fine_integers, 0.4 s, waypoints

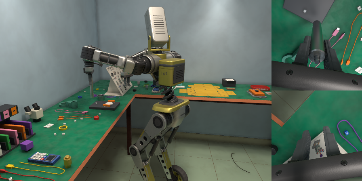R 473 -115 116, 0 0 -100, 0 100 0, 26. L 469 278 207, -1 0 -100, -71 70 0, 24. Base. Camera -784 1147 540, 65 -71 -26, -74 -67 -1
47334,-11463,11597,-65,-31409,-3,2568,46891,27828,20702,12057,-28951,-1,2420,0,0,0

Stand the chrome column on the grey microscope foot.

47327,-11463,11644,-65,-31417,-3,2568,47566,26572,20417,19659,-24421,11,95,-7,1,-1
